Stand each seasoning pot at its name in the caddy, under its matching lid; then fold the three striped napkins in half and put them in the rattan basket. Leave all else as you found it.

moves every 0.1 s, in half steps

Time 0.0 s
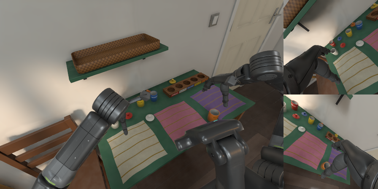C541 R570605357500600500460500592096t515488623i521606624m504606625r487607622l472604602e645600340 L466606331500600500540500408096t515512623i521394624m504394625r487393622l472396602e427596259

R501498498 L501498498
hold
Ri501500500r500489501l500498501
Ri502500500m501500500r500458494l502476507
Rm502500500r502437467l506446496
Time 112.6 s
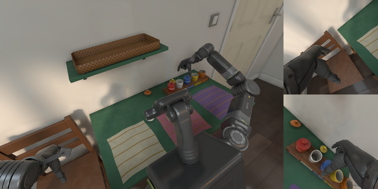C541 R564633452498600503437496578065t515493624i515601625m506543574r490540566l479539560e627624383 L408624298500600500548500412096t515512623i521394624m504394625r487393622l472396602e408633225

R456498481504500501500t500503501i500493502r500500499
R449498476503500503500t499500500i500498500r500499500
R442498473503500503500t500504500i500496500r499500500e486494509
R440500473503498503500t500508499r500500501e483490511
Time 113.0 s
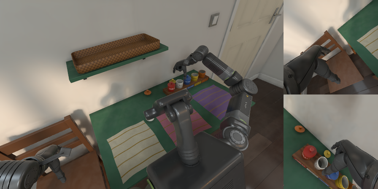C541 R552633448496600505437494578057t515497625i515595626m506543574r490540566l479539560e625624384 L408624298500600500548500412096t515512623i521394624m504394625r487393622l472396602e408633225

R437500474503498503500t500509499i500493499
R441500475503500503500t500508499i500497499
R439502474503500503500i500494500
R439502474503498503500t500505500i500494500
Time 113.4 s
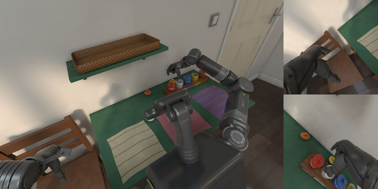C541 R540634443494600507437491577044t515507624i515588625m506543574r490540566l479539560e621623387 L408624298500600500548500412096t515512623i521394624m504394625r487393622l472396602e408633225

R438504476503498503500t500505500i500494500
R440508479503498503500t500505500i500495500
R440512479505500504500t500508500i500495500e473494513
R441514480505500504500t500504500i500495500
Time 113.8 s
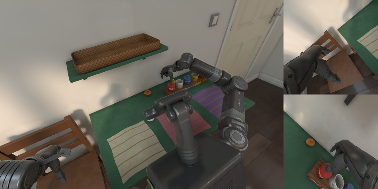C541 R527636439492599510437487577033t515514624i516581625m506543574r490540566l479539560e616622390 L408624298500600500548500412096t515512623i521394624m504394625r487393622l472396602e408633225

R441512480t500506500i500492500
R439514481503498503500t500508500i500495500
R440516483503498503500t500510500i500493500
R441518486503498503500t500508500
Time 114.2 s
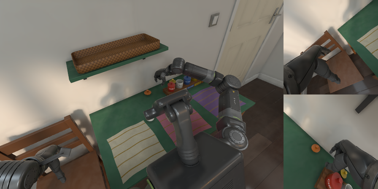C541 R515639435490599512436485575020t515523624i516573625m506543574r490540566l479539560e609622393 L408624298500600500548500412096t515512623i521394624m504394625r487393622l472396602e408633225

R442520490t500503500i500496500
R442526499502500501500t500502500i500496500
R445530509i500497500r500500499e454502514
R448534512t500499500i499500500
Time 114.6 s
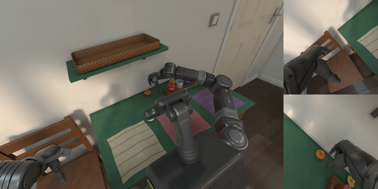C541 R503645436490599513436484575015t515526624i516569625m506543574r490540566l479539560e600623396 L408624298500600500548500412096t515512623i521394624m504394625r487393622l472396602e408633225

R456532515501500503500t500501500i500499500
R465530512t500505499i500494499m500500499l500500499
R475526510t500499500i499500500m500500501l501500500
R484520507t500503499i500496499m501500500
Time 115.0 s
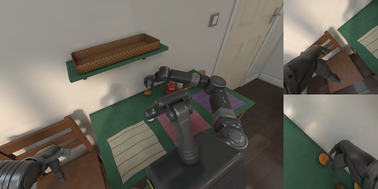C541 R496652438489599513436483575013t515527624i515568625m506543574r490540565l479539559e593625398 L408624298500600500548500412096t515512623i521394624m504394625r487393622l472396602e408633225

R494512504t500498500i500501500m500500501r500500501
R499504502
Rt500498501
hold
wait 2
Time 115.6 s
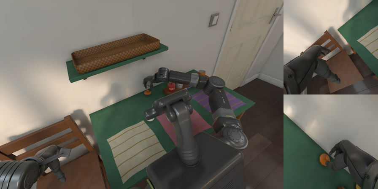C541 R495653439489599513436483575014t515526625i516567625m506543574r490540566l479539560e592626398 L408624298500600500548500412096t515512623i521394624m504394625r487393622l472396602e408633225

hold
hold
R504498501
hold
R504498500
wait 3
R502498501
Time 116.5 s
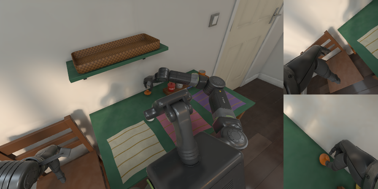C541 R495653439489599513436483575014t515526625i516567625m506543574r490540566l479539560e593626398 L408624298500600500548500412096t515512623i521394624m504394625r487393622l472396602e408633225

R501500503
R500502504
R500504506
R499506508
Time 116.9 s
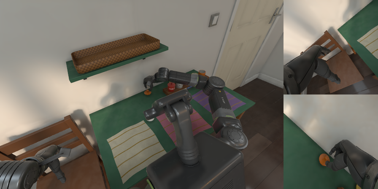C541 R495654440489599513436483575014t515526625i516567625m506543574r490540566l479539560e592627398 L408624298500600500548500412096t515512623i521394624m504394625r487393622l472396602e408633225

R498508506
R499508504
R500508504
R501508503
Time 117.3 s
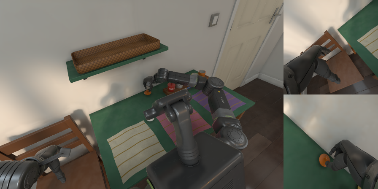C541 R494656441489599513436483575014t515526625i516567625m506543574r490540566l479539560e592628399 L408624298500600500548500412096t515512623i521394624m504394625r487393622l472396602e408633225

R502510501500498500500
R500510500
R502510501
R503510499
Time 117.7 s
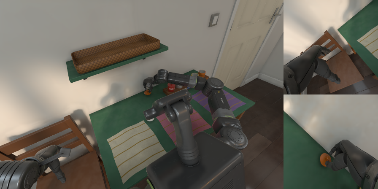C541 R494658442489599513436483575014t515526625i516567625m506543574r490540566l479539560e592629399 L408624298500600500548500412096t515512623i521394624m504394625r487393622l472396602e408633225

R503508499
R503506499
hold
R503502499
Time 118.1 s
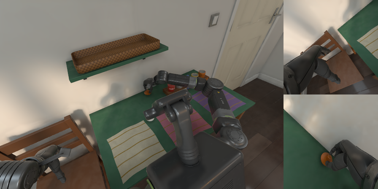C541 R494660442489599513436483575014t515526625i516567625m506543574r490540566l479539560e592630399 L408624298500600500548500412096t515512623i521394624m504394625r487393622l472396602e408633225

hold
hold
hold
Rt500505500i500497500
Rt500506500
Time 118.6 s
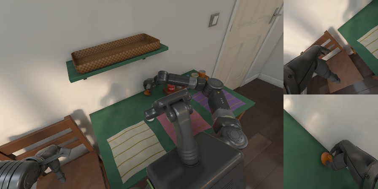C541 R494660442489599513436483575014t515526625i516567625m506543574r490540566l479539560e592630399 L408624298500600500548500412096t515512623i521394624m504394625r487393622l472396602e408633225

Rt500506500i500497500
Rt500505500i500497500
Rt500505500i500497500
Rt500505500i500496500
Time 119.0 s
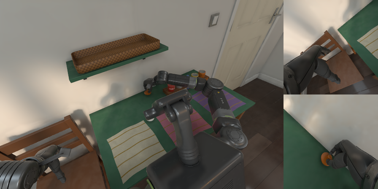C541 R494660442489599513436483575005t515534625i516564625m506543574r490540566l479539560e592630399 L408624298500600500548500412096t515512623i521394624m504394625r487393622l472396602e408633225

Rt499503500i499501500
Rt500504499i500496499m500500499r500500499
Rt501508497i501491497m500500497r500500497l500500498
Rt501511496i502488497l500500497
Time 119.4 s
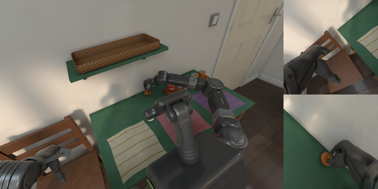C541 R494660442489599513436483575003t515536625i515563625m506543573r490540565l479539559e592630399 L408624298500600500548500412096t515512623i521394624m504394625r487393622l472396602e408633225

Rm500500497r500500497
Ri501490497m500500497r500500497l501500497
Rt501511496m500500497r500500497
Rm500500497r500500497l501501498
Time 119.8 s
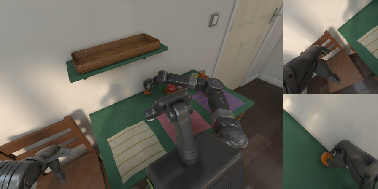C541 R494660442489599513436483575001t515536624i515562625m506543569r490540561l479539555e592630399 L408624298500600500548500412096t515512623i521394624m504394625r487393622l472396602e408633225

Rm500500497r500500497l500500498
R503496499
R503488497m500500497r500501498l500501498
R504476495502500501500
R511460487502502501500e505478498
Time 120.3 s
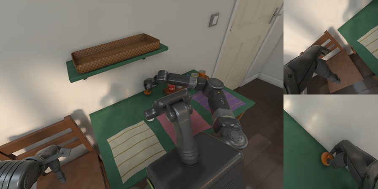C541 R494658441489599513436483575001t515536624i515561625m506544565r491540558l479540552e592629399 L408624298500600500548500412096t515512623i521394624m504394625r487393622l472396602e408633225

R522448481m500501498r499501499l500501499e515472495
R541446471500502500500
R557452464498502499500
R567456459r500501499l500501499
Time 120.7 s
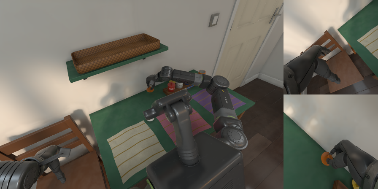C541 R501649436489598514437482576002t515536624i515561625m506544563r490541557l479541552e598624397 L408624298500600500548500412096t515512623i521394624m504394625r487393622l472396602e408633225

R572458457497502497500
R574458458497502497500
R574462458497502497500
R578464466496504499500e560490472
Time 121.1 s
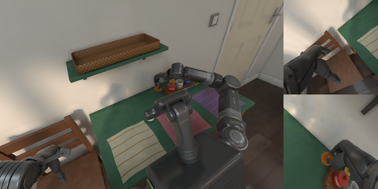C541 R516641428491599513438484577002t515536624i515561625m506544563r490542556l478542551e610623393 L408624298500600500548500412096t515512623i521394624m504394625r487393622l472396602e408633225

R581468478e562492468
R586472499496504499500
R586480516497504497500
R584484526497504497500
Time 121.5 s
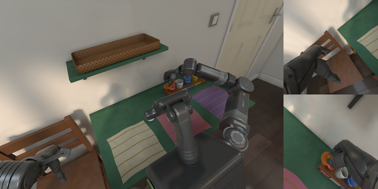C541 R532636426492599511440486579002t515536624i515561625m506544563r490542556l478542551e622623386 L408624298500600500548500412096t515512623i521394624m504394625r487393622l472396602e408633225

R585484529
R585484529498504499500
R585486530496504499500
R584490532497506497500
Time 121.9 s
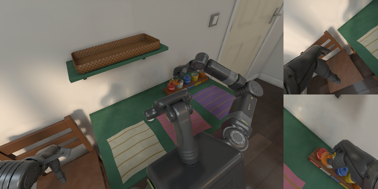C541 R547633432493599510442488580002t515536624i515561625m506544563r490542556l478542551e630625380 L408624298500600500548500412096t515512623i521394624m504394625r487393622l472396602e408633225

R584492537499506497500
R581494540498506499500e528506477
R580496542498506499500e523502479
R578496543
